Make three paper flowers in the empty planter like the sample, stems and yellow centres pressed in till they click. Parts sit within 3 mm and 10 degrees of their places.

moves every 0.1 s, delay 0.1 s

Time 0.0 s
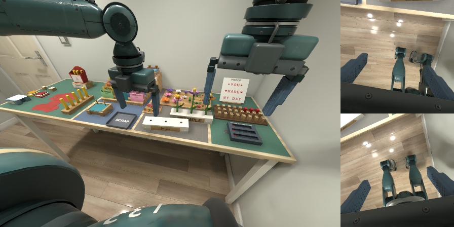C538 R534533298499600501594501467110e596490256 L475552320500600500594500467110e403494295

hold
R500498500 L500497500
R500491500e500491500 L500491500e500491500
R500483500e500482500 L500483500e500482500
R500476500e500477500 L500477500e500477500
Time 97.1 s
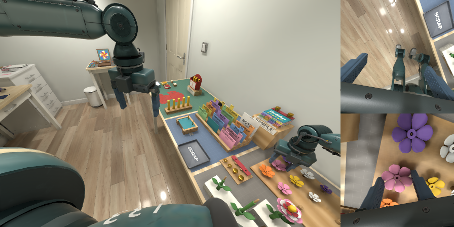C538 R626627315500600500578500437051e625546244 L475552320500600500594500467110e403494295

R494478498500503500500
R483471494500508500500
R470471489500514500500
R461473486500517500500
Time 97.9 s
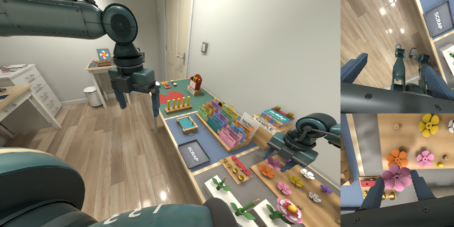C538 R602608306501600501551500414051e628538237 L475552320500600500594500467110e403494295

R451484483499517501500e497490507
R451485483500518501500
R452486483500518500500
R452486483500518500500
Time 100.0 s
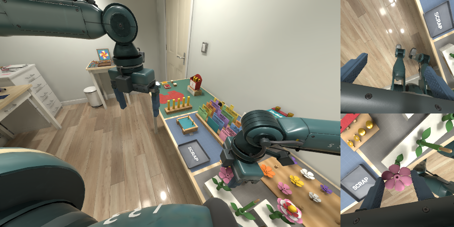C538 R546595289500600500496500400051e614529260 L475552320500600500594500467110e403494295

R500504500
R500506500
R500509500
R500512500
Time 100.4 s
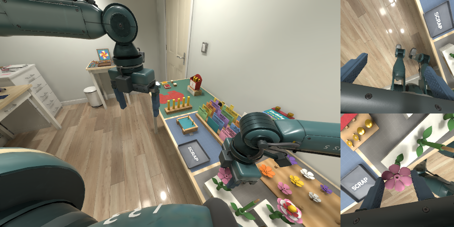C538 R546596289500600500496500400051e614530260 L475552320500600500594500467110e403494295

R500512500
R500510500
hold
hold
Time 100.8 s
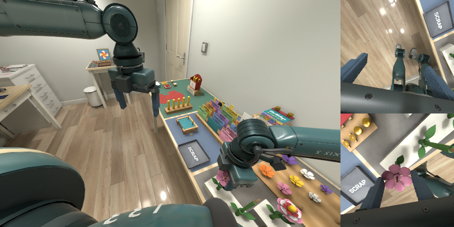C538 R545601289500600500496500400051e614533261 L475552320500600500594500467110e403494295

hold
R500500500500500500509
hold
hold
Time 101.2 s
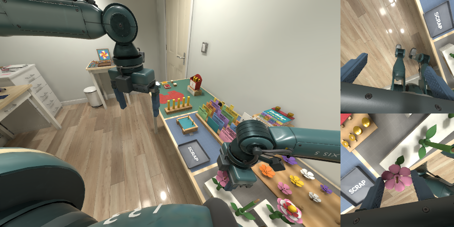C538 R545601289500600500496500400055e614533261 L475552320500600500594500467110e403494295

hold
hold
hold
R502489500
R506478501
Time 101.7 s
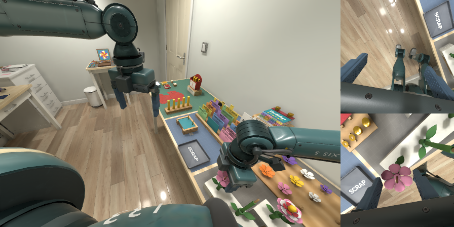C538 R545601289500600500496500400060e614533261 L475552320500600500594500467110e403494295

R519476503500502500500
R533481505499503500492
R545491506499503500500
R552501507500503500500e522502463
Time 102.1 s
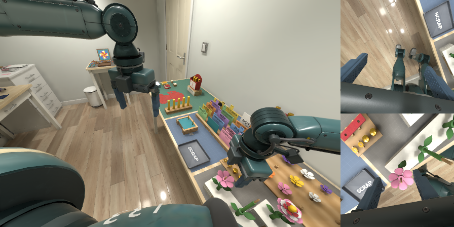C538 R553592290500600500494500400056e619529254 L475552320500600500594500467110e403494295

R554509507500503500500e518504465
R554512508500503500500
R553515508500503500500
R553517508500503499500
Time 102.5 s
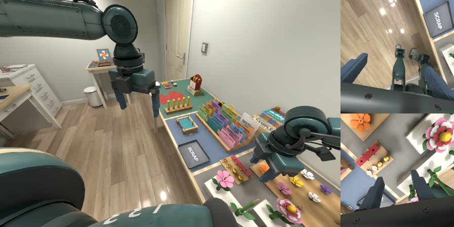C538 R576595293500600500489500401052e627531239 L475553320500600500594500467110e403494295

R552518507500503499500
R552519507500504500500
R552519508500504500500
R551520508500503500500
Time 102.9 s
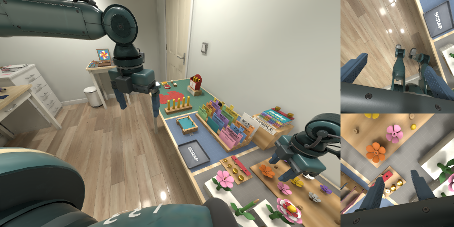C538 R599603297500600500484500401052e630536230 L475552320500600500594500467110e403494295

R551520508500503500500
R551519508500503499500e501504501
R551519508500503499500e499503505
R551518508501503499500
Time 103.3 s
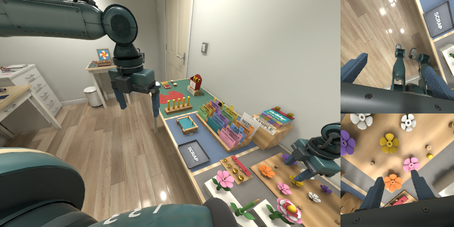C538 R618610300499600499480499402052e631539228 L475552320500600500595500467110e403494295

R551517507501503500500
R549515508500503500500
R540511507
R528507505
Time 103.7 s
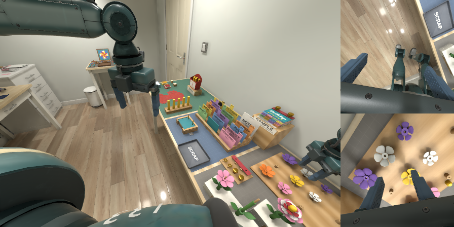C538 R643618303499600499475499403052e629542233 L475552320500600500594500467110e403494295

R515503502
hold
hold
hold
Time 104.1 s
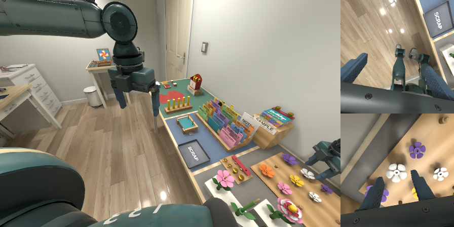C538 R651620304499600499475499403052e628543237 L475552320500600500594500467110e403494295

hold
hold
R500510502501501500500
R500519503
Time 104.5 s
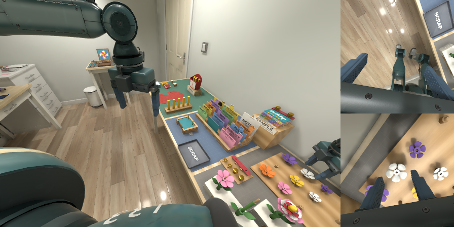C538 R651620305500600500475499403052e628543237 L475552320500600500594500467110e403494295

R500519502
R500512500
R500506500
R500502500500500499500
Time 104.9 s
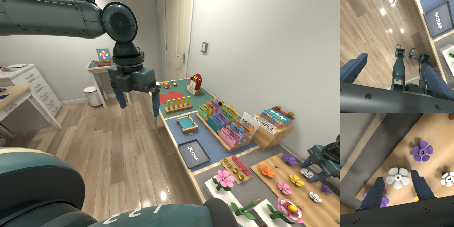C538 R651627305500600500474500403052e627547238 L475552320500600500594500467110e403494295

hold
R500500500500500500497
R500499500500500500496
R500500500
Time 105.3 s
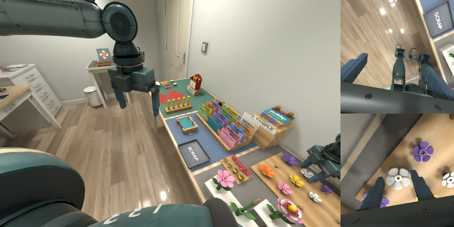C538 R651627305500600500474500403051e627547239 L475552320500600500594500467110e403494295

R500500500500500500497
hold
R500500500500500500497
hold
hold
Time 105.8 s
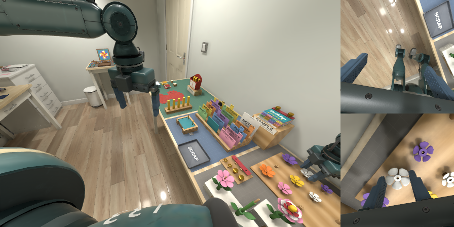C538 R651627305500600500474500403044e627547239 L475552320500600500594500467110e403494295

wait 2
R498490499
R494479499500501500500
R482473497501504500500
R469474495500507500500
